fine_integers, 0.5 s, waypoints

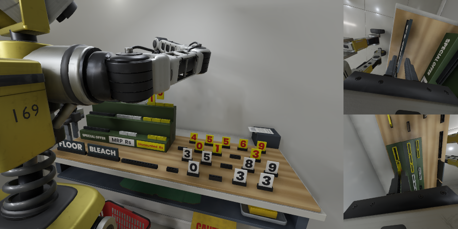R 531 -201 290, -1 0 -100, -99 17 1, 5. L 329 157 93, 0 0 -100, 98 -17 0, 22. Base. Camera -298 -344 399, 96 10 -28, 11 -99 2
53065,-20083,28993,20200,-23964,-71,472,32876,15700,9290,-24067,-20171,-53,2179,0,0,0

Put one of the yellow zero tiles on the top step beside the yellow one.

53741,-19821,27923,20232,-24021,11,0,32870,15684,9323,-24069,-20172,-46,2179,1,0,1
